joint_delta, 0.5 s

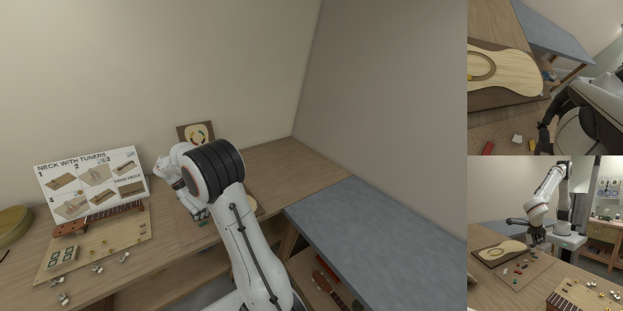R joints -15 28 99 -45 104 123, 506 59 46, -2 7 -100, -73 -68 -4, 0, tips 24 51 155, 27 79 157, 9 64 89, -14 60 80, -31 60 72. Torso joints 522. Base. Camera 21 120 725, 74 -35 -58, -43 -90 0

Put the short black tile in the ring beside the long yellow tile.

R593443571424197228500t502510495i501491495m500500500r500500500l501500500 B500500500
